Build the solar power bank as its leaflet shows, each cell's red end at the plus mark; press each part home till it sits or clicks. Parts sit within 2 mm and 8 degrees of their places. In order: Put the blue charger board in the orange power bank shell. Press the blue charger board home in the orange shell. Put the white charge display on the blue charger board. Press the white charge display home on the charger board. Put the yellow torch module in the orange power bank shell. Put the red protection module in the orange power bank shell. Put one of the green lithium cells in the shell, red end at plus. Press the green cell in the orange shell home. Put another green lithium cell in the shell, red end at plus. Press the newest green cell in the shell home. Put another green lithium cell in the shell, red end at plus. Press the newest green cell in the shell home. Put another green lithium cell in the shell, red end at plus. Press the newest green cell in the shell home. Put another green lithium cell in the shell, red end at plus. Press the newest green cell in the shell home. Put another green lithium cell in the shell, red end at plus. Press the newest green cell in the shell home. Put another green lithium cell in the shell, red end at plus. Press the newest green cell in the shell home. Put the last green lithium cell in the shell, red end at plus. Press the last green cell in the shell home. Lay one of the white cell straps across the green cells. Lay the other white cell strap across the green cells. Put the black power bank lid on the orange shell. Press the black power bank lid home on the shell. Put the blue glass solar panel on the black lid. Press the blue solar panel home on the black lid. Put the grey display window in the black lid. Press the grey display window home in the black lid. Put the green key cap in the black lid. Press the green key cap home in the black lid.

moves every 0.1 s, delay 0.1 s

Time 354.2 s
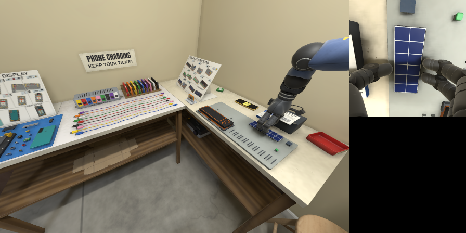C537 R626608363500600500413500451055t500460663i515537665m485538665e664493265

hold
hold
hold
R498501500
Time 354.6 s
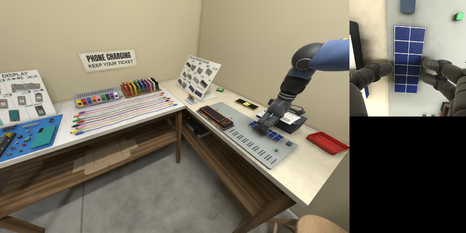C537 R626608363500600500413500451054t500461663i515537665m485538665e664493265

R498503500
R499503500
hold
R499499499
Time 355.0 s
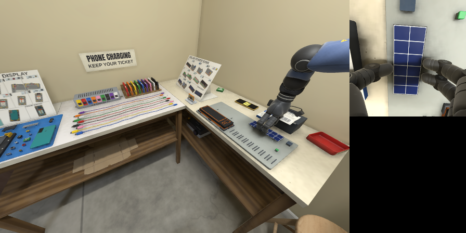C537 R626610363500600500413500451054t500461663i515537665m485538665e665494265

hold
hold
R499502500
R499505500
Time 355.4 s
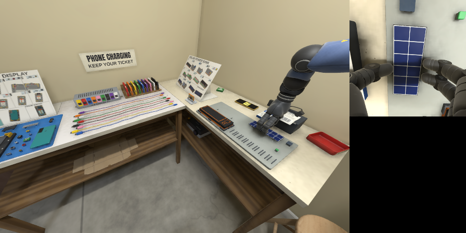C537 R626610363500600500413500451054t500461663i515537665m485538665e665494265

R499506499
R499503499
R499501499
R498500500
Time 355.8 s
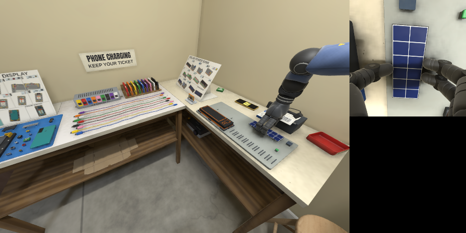C537 R626612363500600500413500451054t500461663i515537665m485538665e665495266

R498500500
Ri500496495m500496495
Ri500500499m500495495
Rm500495496
Rt500504499i500499501m500499502
hold
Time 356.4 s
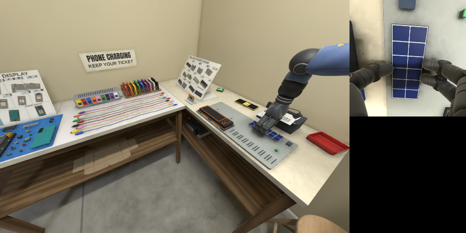C537 R626613363500600500413500451053t500461663i515537663m485535661e665495266

R499499499t500505498i500497499m500499501
Rm500498500
Rm500497499
hold
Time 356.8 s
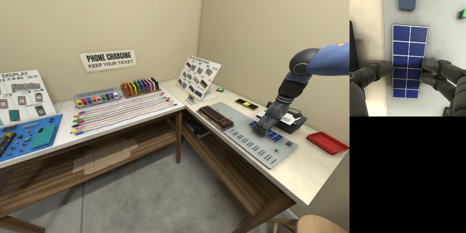C537 R626612363500600500413500451050t500463662i515536663m485535663e665495266

hold
R497490501
R492481504
R478478511
R463483519e478490525
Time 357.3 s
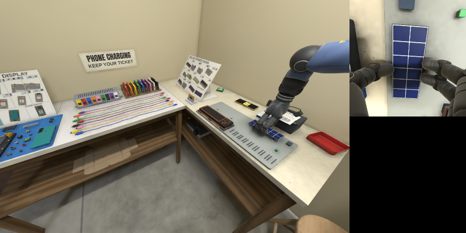C537 R624608364500600500413500451050t500463662i515535663m485535663e663493267

R452491526t500504499i500497499m500496498e471493536
R447496529t500505498i500496498m500495497e469497541
R445499529e468501542
R445498529t500507497i500495498m500494497e467502540
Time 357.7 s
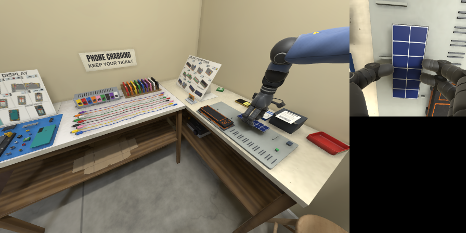C537 R604605375500600499413500451050t500462662i515535662m485535662e650489283

R445499529e465503539
R445498530
R447498529t500509497i500494498m500493497
R450499526
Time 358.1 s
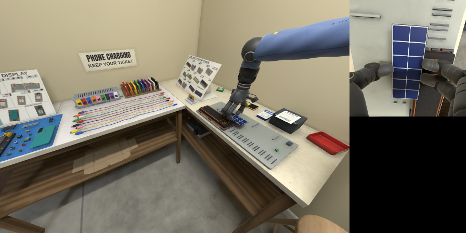C537 R582605388500600499413500451050t500462662i515535662m485535662e634490299

R458500522e468504527
R465499518
R474500513
R482502509
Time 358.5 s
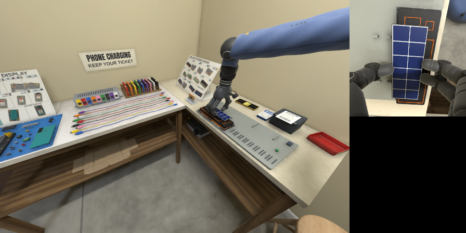C537 R566605397500600499413500451051t500462662i515535662m485535662e622491309

R491502505
hold
R499498499
Rt500510496i500493498m500492497
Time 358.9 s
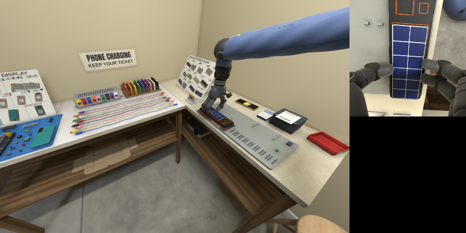C537 R562606399500600499413500451051t500462662i515535662m485535662e621492310

hold
hold
R499500500500500499500
R499502500500500498500
R499502499
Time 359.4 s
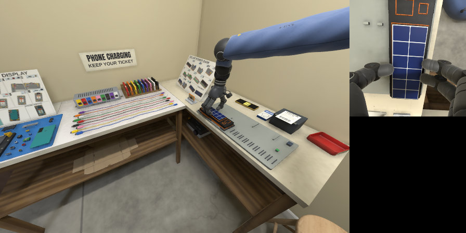C537 R562606399501600500413501451051t500462662i515535662m485535662e620492311

R499501499t500508498i500495499m500494498
Rt500503499i500498499m500498499
R499498500t500499501i500501501m500501501
R499497500t500499502i500502503m500502503
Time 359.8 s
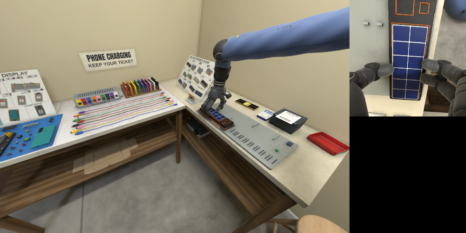C537 R562607399502600500413501451051t500462662i515535662m485535662e620492311

hold
R499495499t500499501
R499493499t500500499
Rt500500499
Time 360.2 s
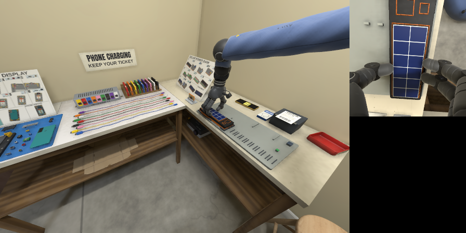C537 R563606399502600500413501451054t500461664i515537665m485537664e620491310

hold
hold
R491498496
R484497492500500501500
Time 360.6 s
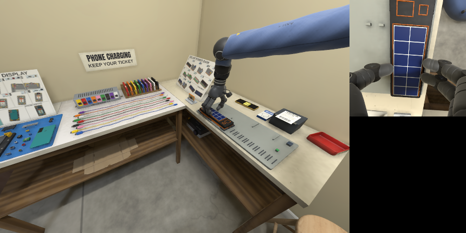C537 R562605399502600500413501451054t500461663i515537665m485537665e620491310

R480498489
R482500490500500501500
R489501494
R495502497
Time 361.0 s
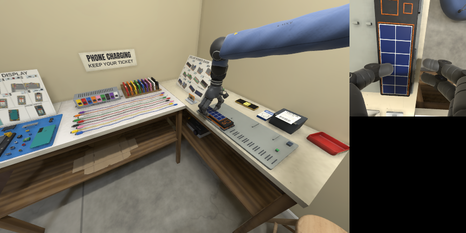C537 R555605396501600500413500451054t500461663i515537665m485537665e620491311

R498503499
R499505499
R499505500
R499506499
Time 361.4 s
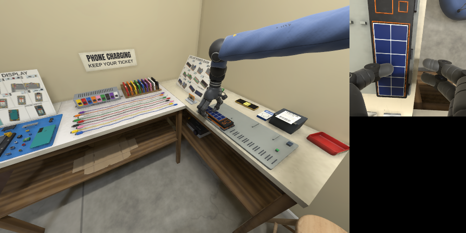C537 R555607395500600500413500451053t500462662i515537665m485537665e620492311

R498508499t500499502e499505503
R498509499
R498509499t500499504
hold
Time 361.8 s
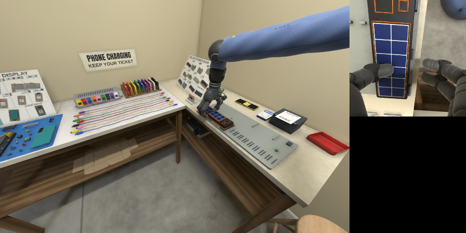C537 R555607396502600501413502452053t500462660i515537665m485537665e619492312

Rt500498505
Rt500498505
R498506499t500501501i500496495m500496495
R500498497t500512498i500488495m500488496
R505489494498497502500
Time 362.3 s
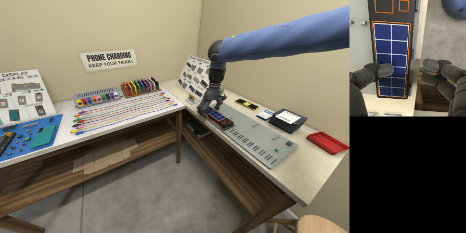C537 R555607396502600501412502452050t500462661i515535663m485535662e619492312

R521485485499492502500i500491499m500490499
R538487474499486501500i500494499e533488471
R550493467500480500500t500504500i500495500m500494500e539489465
R553496465500475500500t500505500i500495500m500495500e540491462
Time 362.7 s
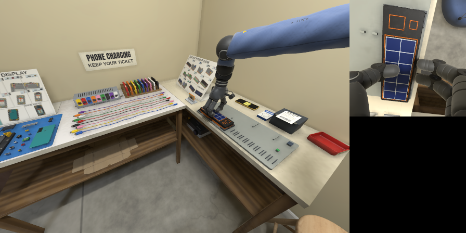C537 R566603388500600500421500439028t500474659i515524660m485524660e631487300

R554499465499472500500t500503499i500496500e539493460
R554499464499470500500t500503499i500497500e536493459
R554499464499469499500t500500499m500498499e534493458
R554498464499468499500t500502498i500497498m500496498e532494457
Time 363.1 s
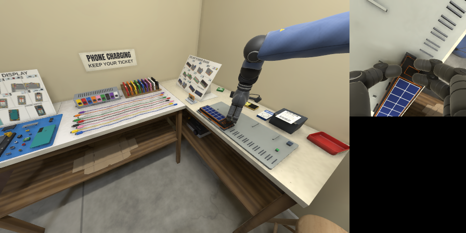C537 R589603373500600500452500412019t500478658i515520660m485520660e647483281

R554498465499467500500t500500499i500499500m500499500e530495456
R555499464499467500500t500503499i500497499m500497499e528497456
R555499464499469499500t500501501i500501501m500502501e526498456
R554498465499470499500e524500456
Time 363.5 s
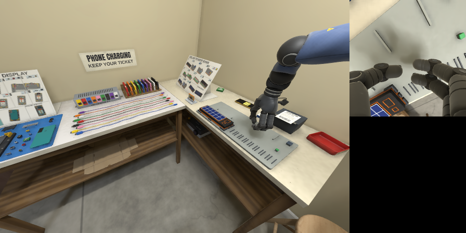C537 R612603358500600499497499400015t500480657i515518659m485517659e659481261

R552498466499472499500e522501457
R549500467499475499500
R541507473499480499500e525519469
R531514479499485499500e524526479
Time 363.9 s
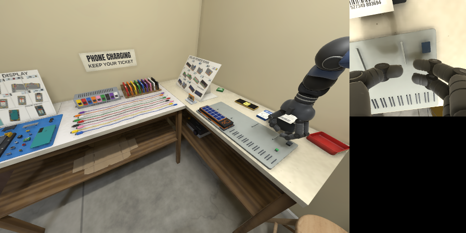C537 R634603344500600499535499406016t500480658i515519660m485519660e669484244

R518518488499490499500
R506516495500493499500
R499510499
hold
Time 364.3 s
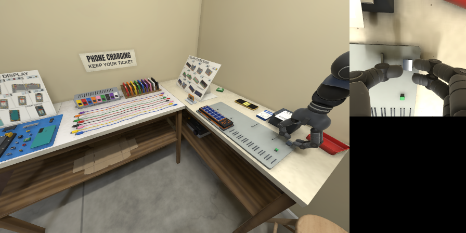C537 R641611339500600499548499412017t500480658i515519660m485519660e672490242

hold
hold
R500500499
R500502500
R500503500
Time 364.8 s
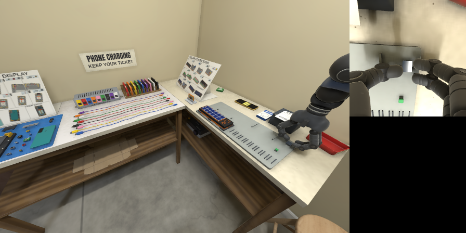C537 R641612339501600499548499412017t500480658i515519660m485519660e673490242

R499502500
R499502499
Rt500504500i500496500m500496500
Rt500505500i500495500m500495500
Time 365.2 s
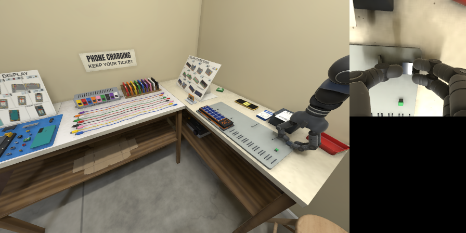C537 R641613339501600499548499412016t500480658i515519660m485519660e673491242

Ri500495500m500495500
Rt500500499i500499499m500499499
Rt500502498i500498498m500498498
Rt500505497i500496497m500496497
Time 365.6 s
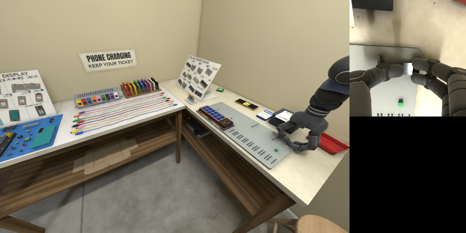C537 R641613339501600499548499412013t500481659i515517661m485517661e673491242

R498497500t500506497
R496489501i500495498m500495498
R491481504t500506497
R478479512
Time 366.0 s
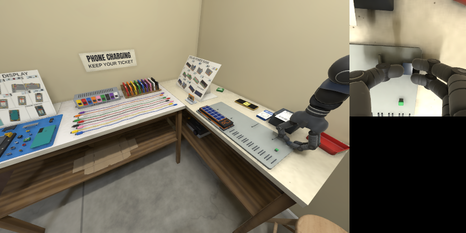C537 R640611340501600499548499412013t500482659i515517660m485517660e672489242

R464484521e483488527
R453491528e478489538
R447496530e476492543
R445498531e475496545
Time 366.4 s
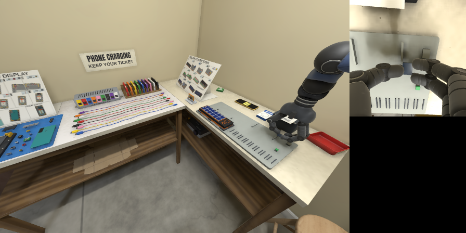C537 R625605349501600499548498412013t500482659i515517660m485517660e663484257

R446499531e474498544
R446499531e472499543
R445498531e470500543
R447498530e470501541
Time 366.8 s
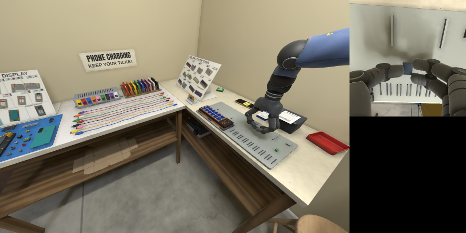C537 R603605363501600498548498412013t500482659i515517660m485517660e650482276

R451499528e471503537
R458499524e474504531
R465500519e479504525
R474500514
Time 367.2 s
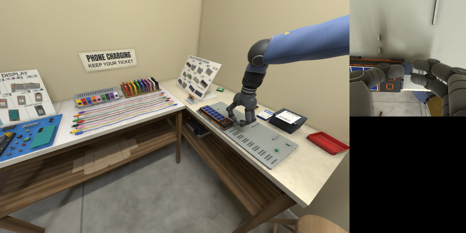C537 R584605374501600498548498412013t500482659i515517660m485517660e639482289

R482501510
R491501505
hold
hold
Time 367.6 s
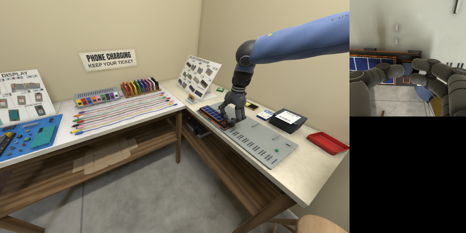C537 R578606378501600499548498412013t500482659i515517660m485517660e636483293

R499499499
hold
R498500499500498500500
R498501498500497500500
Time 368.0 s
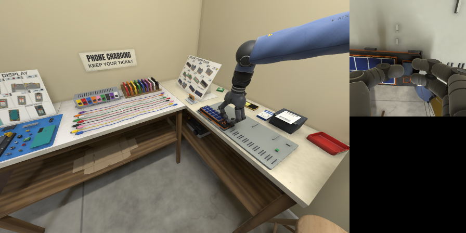C537 R578606378501600499548499412013t500482659i515517660m485517660e636483293

R499502498
R499502499t500507496
R499502500
R499501500t500505497i500496499m500497499
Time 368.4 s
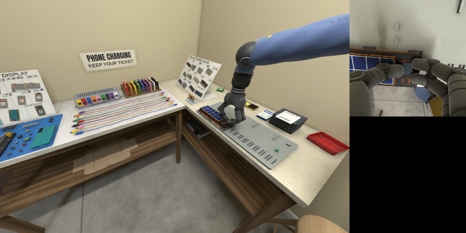C537 R578608377501600499550499414013t500482659i515517660m485517660e636484293

Rt500502499i500499499m500499499
R499499499t500499500i500501500m500501500
Rt500498500i500502500m500502500
Ri500502500
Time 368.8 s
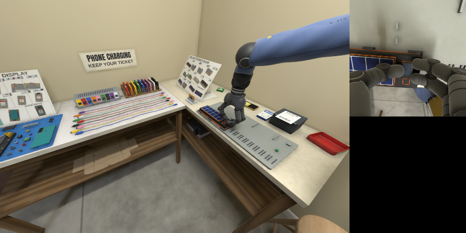C537 R578608377501600499550499414013t500481658i515517660m485517660e636484293

hold
hold
R499496500
R499494500
R499494499
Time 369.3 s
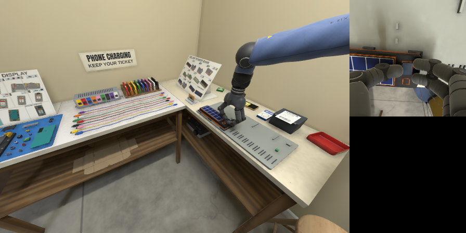C537 R578607378501600499550499414016t500480659i515519660m485519660e636483293

hold
hold
hold
R502499493
R506499488
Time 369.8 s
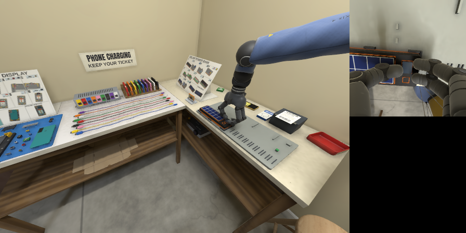C537 R578607377501600499550499414016t500480659i515519660m485519660e637483292

R505500490501500500500
R501501495
R499503499
R499505500
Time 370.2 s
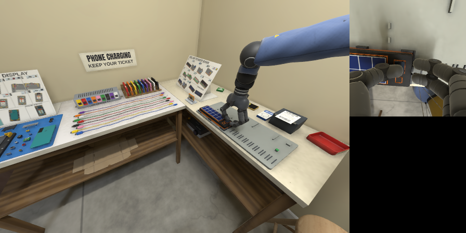C537 R580607374501600500550499414016t500480659i515519660m485519660e639483290

R499506500
R499508499
R500509499
R500510498499500500500t500498504
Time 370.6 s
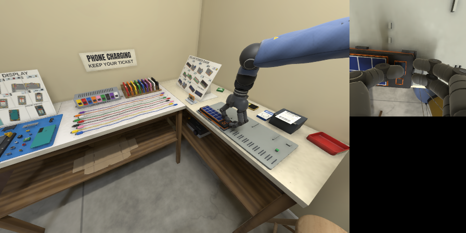C537 R580609375500600500550500414015t500481656i515519660m485519660e640484290

hold
Rt500497506
hold
Rt500496507
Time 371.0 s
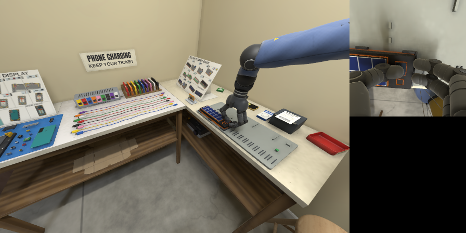C537 R580609375500600501550501414015t500481655i515519660m485519661e641485291

R500508498t500500505m500496499
R501499497t500501504
R504490493t500501503m500499499e499493495
R514487481499502499500t500503502m500501500e510491482
R525487468499505499500t500500499i500497499m500498500e523493469
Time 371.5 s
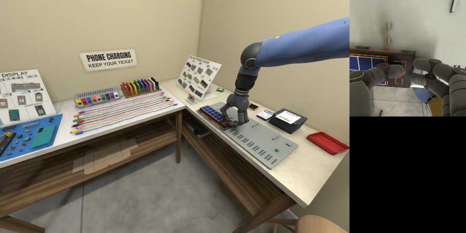C537 R581607373500600500550500414013t500482659i515519660m485516660e642482286

R535491457499507500500t500502498i500496499m500496499e533499461
R539496453499508500500t500500499i500499500m500499500e537503456
R540498453499509500500t500503499i500499499m500499499e536505454
R539499453499510499500t500500501i500498501m500500501e534506453
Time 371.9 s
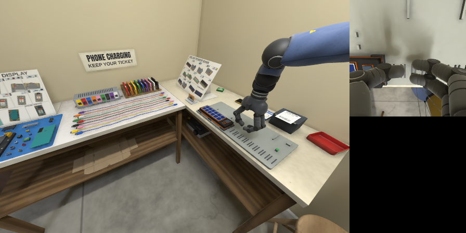C537 R596604355500600500541500409010t500484658i515516660m485515660e656482267

R538499454499509499500t500501500i500499500m500499500e531507453
R535500457499508499500t500502499i500497499m500496499e528509455
R530504463498507499500t500500501i500499500m500500501e523511463
R524508471498505499500t500499501m500501500e518512473
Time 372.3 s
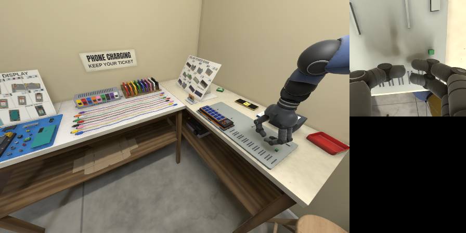C537 R612605337501600499529499404006t500485657i515515659m485513659e668486248

R514513483499503499500m500502501e512512487
R506514492e508510496
R501509497499501500500
hold
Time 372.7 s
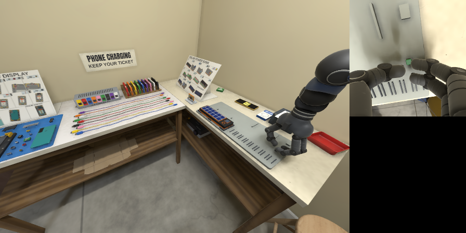C537 R617610330501600498525498403008t500484659i515515660m485515660e671489244

hold
hold
R499501499
R499503499
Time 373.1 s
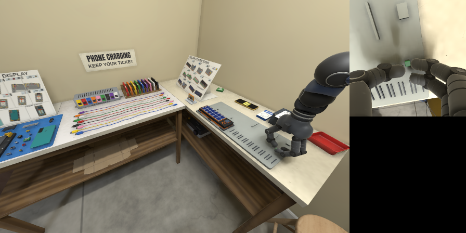C537 R617611330501600497525497403008t500484659i515515660m485515660e672489244

R499504499
R498503500
R498502500
Rt500504500i500496500m500496500
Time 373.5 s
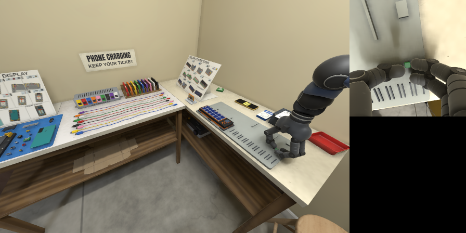C537 R617613330501600497525497403008t500484659i515515660m485515660e672490245

Rt500505500i500495500m500495500
R499499499t500505500i500495500m500495500
Rt500499500i500500499m500495500
Rt500501498i500498498m500500499
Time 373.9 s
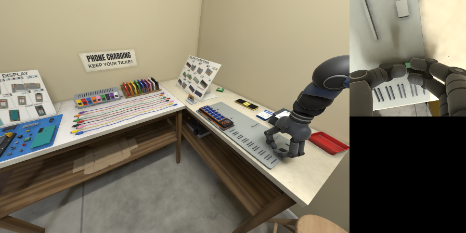C537 R617613330501600497525497403002t500486660i515513661m485509660e672491245

Rt500503497i500496497m500499498
R499497500t500505497m500499498
R496488502
R491480507i500495498
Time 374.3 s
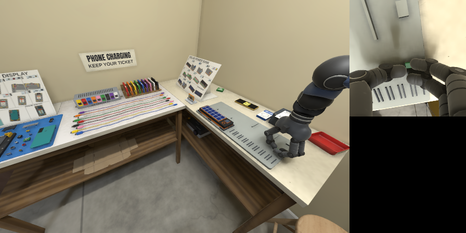C537 R617611330500600497525497403002t500487658i515514660m485508658e671490245

R479480518501499499500e485486518
R466485528e477485534
R456492538i500494497e471489547
R451496542500499500500e469494552
